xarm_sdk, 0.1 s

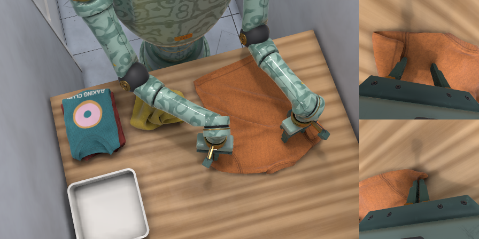R 527 -1 24, 26 -4 -96, -34 -94 -5, 4. L 525 282 18, 20 -1 -98, 24 -97 6, 61. Base. Camera 697 -149 1302, -24 6 -97, 26 96 -1
right.set_servo_cartesian([527.2, -0.6, 23.5, -177.1, -15.1, -20.9])
right.set_gripper_position(33)
left.set_servo_cartesian([524.9, 281.9, 18.3, 176.6, -11.3, 14.6])
left.set_gripper_position(475)
base.move(0.0, 0.0, 0.0)

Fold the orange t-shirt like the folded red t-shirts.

right.set_servo_cartesian([527.8, -3.7, 24.0, -177.2, -15.0, -20.9])
right.set_gripper_position(49)
left.set_servo_cartesian([521.6, 295.6, 16.7, 175.2, -11.6, 15.9])
left.set_gripper_position(305)
base.move(0.0, 0.1, 0.0)
